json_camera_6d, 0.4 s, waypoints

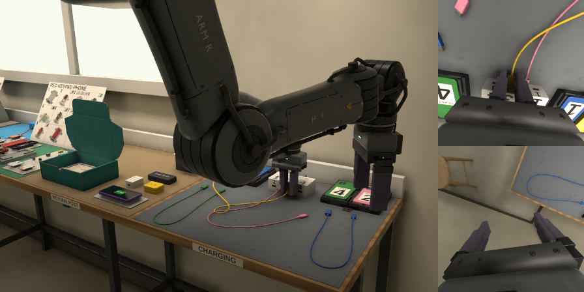R 282 86 777, 3 96 29, 4 -29 96, 94. L 214 134 1275, 3 96 29, -82 -14 55, 21. Base. Camera 526, -3 -96 -29
{"right": {"position": [0.282, 0.086, 0.777], "rotation": [-0.999, 0.014, 0.042, 0.036, -0.286, 0.957], "gripper": 0.094}, "left": {"position": [0.214, 0.134, 1.275], "rotation": [-0.569, 0.250, -0.783, -0.822, -0.144, 0.551], "gripper": 0.021}, "base": [0.000, 0.000, 0.000]}

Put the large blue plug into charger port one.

{"right": {"position": [0.282, 0.086, 0.777], "rotation": [-0.999, 0.014, 0.042, 0.036, -0.287, 0.957], "gripper": 0.094}, "left": {"position": [0.234, 0.116, 1.241], "rotation": [-0.534, 0.258, -0.805, -0.845, -0.133, 0.518], "gripper": 0.021}, "base": [0.000, 0.000, 0.000]}
